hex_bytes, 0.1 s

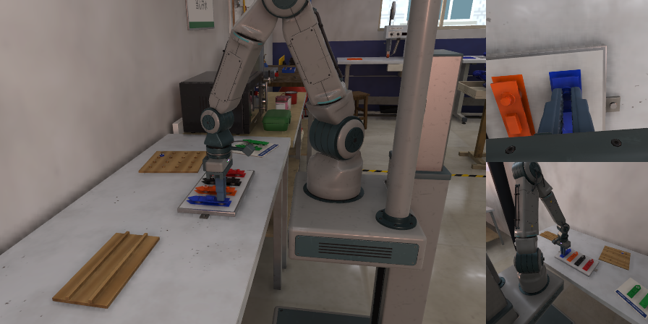R -76 458 935, 0 100 0, -21 0 -98, 9. Base. Camera 499, -1 36 93, 100 3 0

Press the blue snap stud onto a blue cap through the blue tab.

7FF7FF828800800800FFF800800800
